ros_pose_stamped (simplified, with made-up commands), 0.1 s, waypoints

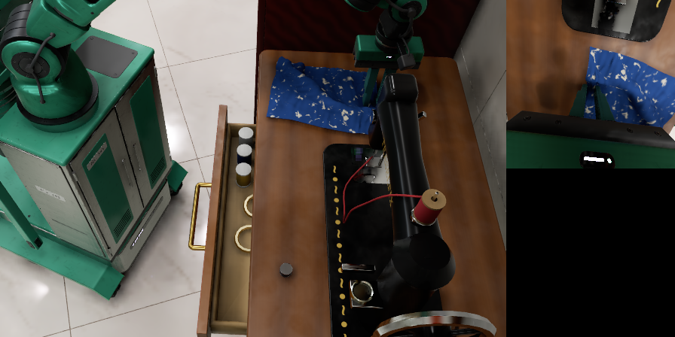R 922 200 842, 1 0 -100, -93 -38 -1, 19. Camera 968 -622 1697, -21 52 -83, 92 40 2
pose: {position: {x: 0.9225, y: 0.1996, z: 0.8424}, orientation: {x: -0.829, y: 0.559, z: -0.003, w: 0.002}}
gripper: {position: 0.0185}

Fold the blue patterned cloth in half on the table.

pose: {position: {x: 0.9172, y: 0.1971, z: 0.8393}, orientation: {x: -0.828, y: 0.561, z: -0.002, w: -0.002}}
gripper: {position: 0.0135}
